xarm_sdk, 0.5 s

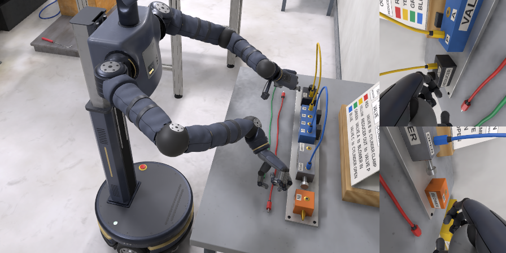R 638 -322 71, 1 -69 -72, 100 -2 3, 16, tips 17 25 107, 17 68 108, 6 44 74, -10 41 66, -21 39 60. L 627 256 73, -8 67 -74, -100 -4 7, 16, tips 17 -26 107, 17 -68 108, 6 -44 75, -10 -40 66, -22 -39 59. Base. Camera 596 -1118 1057, -21 71 -68, 96 27 -1
right.set_servo_cartesian([637.7, -321.8, 70.8, 177.6, 43.5, 87.1])
right.set_gripper_position(139)
right.move_thumb(17.1, 25.2, 106.6)
right.move_index(17.2, 68.4, 107.7)
right.move_middle(6.3, 43.5, 74.3)
right.move_ring(-9.8, 40.5, 65.6)
right.move_little(-21.4, 39.3, 59.7)
left.set_servo_cartesian([627.0, 256.2, 72.7, 174.9, 41.9, -91.1])
left.set_gripper_position(138)
left.move_thumb(17.2, -25.5, 106.6)
left.move_index(17.0, -68.5, 108.2)
left.move_middle(6.5, -43.7, 74.5)
left.move_ring(-9.8, -40.3, 65.7)
left.move_little(-21.5, -39.4, 59.2)
base.move(0.0, 0.0, 0.0)

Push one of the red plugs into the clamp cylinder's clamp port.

right.set_servo_cartesian([636.6, -336.7, 56.0, 179.9, 50.0, 90.2])
right.set_gripper_position(144)
right.move_thumb(17.4, 25.6, 106.6)
right.move_index(17.4, 68.9, 107.7)
right.move_middle(6.3, 43.4, 73.7)
right.move_little(-21.0, 39.4, 59.2)
left.set_servo_cartesian([626.1, 284.4, 58.3, 171.6, 47.5, -95.2])
left.move_thumb(17.8, -25.2, 106.6)
left.move_index(16.9, -69.0, 108.1)
left.move_middle(6.5, -43.7, 74.2)
left.move_ring(-9.9, -40.3, 65.7)
left.move_little(-21.4, -39.1, 59.3)
